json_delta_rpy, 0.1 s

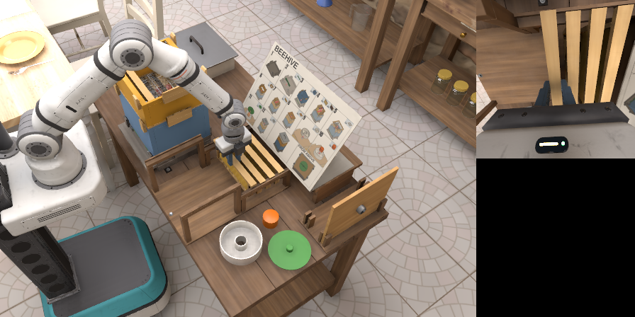R 588 -143 119, 0 0 -100, 99 14 0, 21. Base. Camera 226 -966 1288, 25 56 -79, 91 -42 0

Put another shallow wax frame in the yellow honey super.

{"arm": {"position": {"x": -0.6, "y": 0.4, "z": 22.8}, "grip": 0.09}}
